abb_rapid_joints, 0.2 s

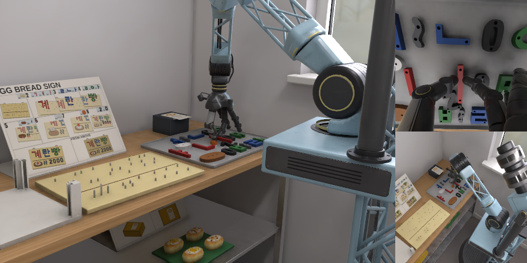R joints 5 47 -33 102 37 41 38, 651 -325 35, 0 -1 -100, -10 -100 1, 8, tips 0 -18 176, 30 116 165, 0 13 178, -30 114 166. Torso joints 531. Camera -266 1140 490, 55 -80 -25, -82 -58 3
MoveAbsJ [4.7,47.3,-32.9,102.1,36.7,41.2,38.0], vmax, fine, tool0;
g_MoveTo 7.9;
Set_thumb [0.0,-18.3,175.7];
Set_index [30.3,116.0,164.5];
Set_middle [0.0,12.9,178.2];
Set_ring [-30.3,113.6,165.8];
Set_torso [531.0];

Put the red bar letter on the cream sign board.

MoveAbsJ [2.3,43.8,-34.0,103.8,34.3,42.6,35.2], vmax, fine, tool0;
g_MoveTo 0.0;
Set_thumb [0.0,-14.5,174.4];
Set_index [30.3,115.5,164.1];
Set_middle [0.0,7.6,176.1];
Set_ring [-30.3,109.6,168.7];
